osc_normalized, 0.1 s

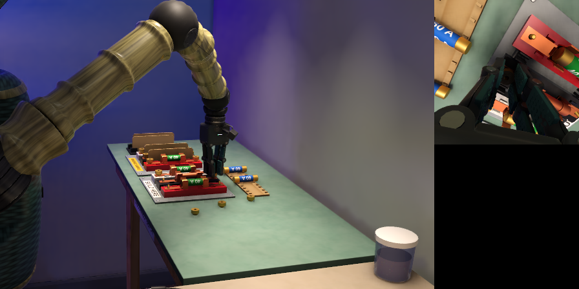R 765 230 57, 0 0 -100, -99 -14 0, 18. Base. Camera -19 -1398 621, 42 87 -26, 90 -43 3

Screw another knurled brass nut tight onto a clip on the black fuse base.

[-0.008, 0.004, -0.003, -0.002, 0.001, 0.322, 0.50, 0.000, 0.000, 0.000]
